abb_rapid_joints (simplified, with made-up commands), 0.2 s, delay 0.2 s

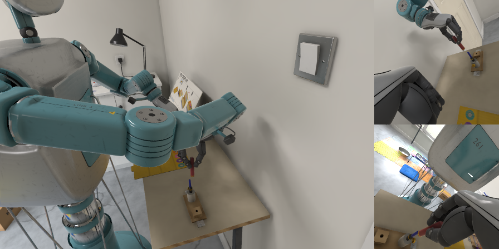R joints 81 13 -88 59 114 -101 -118, 440 -82 909, -8 2 -100, -97 25 8, 5, tips 16 34 124, 24 52 125, 6 55 125. L joints 27 47 -40 138 34 -75 29, 386 140 923, 6 -5 -100, -82 56 -8, 0, tips 21 -44 80, 17 -48 124, 6 -44 74. Torso joints 323. Base. Camera 401 -644 1353, 6 88 -47, 99 -11 -8
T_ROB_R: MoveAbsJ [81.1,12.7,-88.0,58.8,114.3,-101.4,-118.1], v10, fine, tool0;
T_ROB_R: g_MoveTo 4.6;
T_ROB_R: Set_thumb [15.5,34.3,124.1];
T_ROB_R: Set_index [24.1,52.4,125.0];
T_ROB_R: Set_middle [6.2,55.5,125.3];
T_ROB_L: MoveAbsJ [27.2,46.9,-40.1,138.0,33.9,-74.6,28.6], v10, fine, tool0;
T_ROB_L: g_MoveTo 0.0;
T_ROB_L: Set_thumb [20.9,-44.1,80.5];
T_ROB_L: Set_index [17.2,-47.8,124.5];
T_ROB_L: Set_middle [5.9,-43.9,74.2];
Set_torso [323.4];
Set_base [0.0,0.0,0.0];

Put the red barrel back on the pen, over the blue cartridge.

T_ROB_R: MoveAbsJ [85.3,3.3,-98.4,56.4,109.8,-110.2,-143.1], v300, fine, tool0;
T_ROB_R: g_MoveTo 0.0;
T_ROB_R: Set_thumb [16.5,40.3,122.1];
T_ROB_R: Set_index [23.1,50.4,124.0];
T_ROB_R: Set_middle [6.2,52.5,123.3];
T_ROB_L: MoveAbsJ [27.3,46.9,-40.1,138.0,34.0,-74.7,28.6], v10, fine, tool0;
T_ROB_L: Set_thumb [20.9,-44.1,80.4];
T_ROB_L: Set_index [16.9,-47.6,124.8];
T_ROB_L: Set_middle [5.9,-43.9,74.1];
Set_base [-0.1,-0.2,0.0];
